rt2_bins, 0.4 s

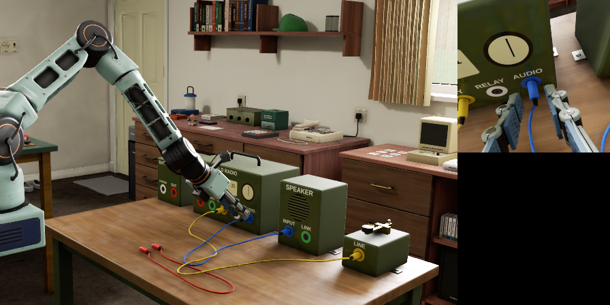R 673 -88 76, 74 0 -67, 1 -100 1, 32. Base. Camera -381 -1200 541, 66 72 -19, 74 -67 2

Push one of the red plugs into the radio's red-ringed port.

0 91 128 140 128 128 176 196 128 128 128
